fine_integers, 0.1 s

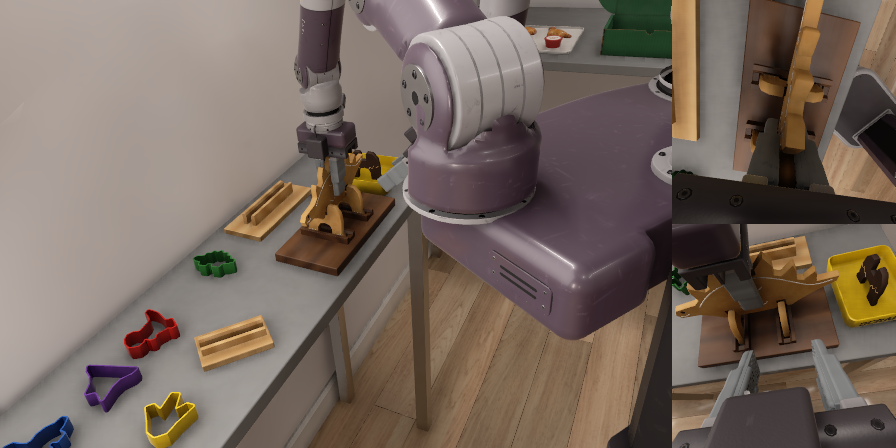R 447 28 125, 62 40 -67, 54 -84 0, 56. L 518 117 100, 0 -1 -100, -84 -55 0, 15. Base. Camera -337 531 630, 76 -36 -54, -49 -87 -10
44664,2818,12461,-25765,-7556,-11366,5610,51835,11729,10043,27569,-14919,95,1460,0,0,0

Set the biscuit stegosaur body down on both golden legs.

44667,2796,12461,-25767,-7558,-11365,5611,51643,11786,8870,27566,-14920,23,1154,-3,-6,0
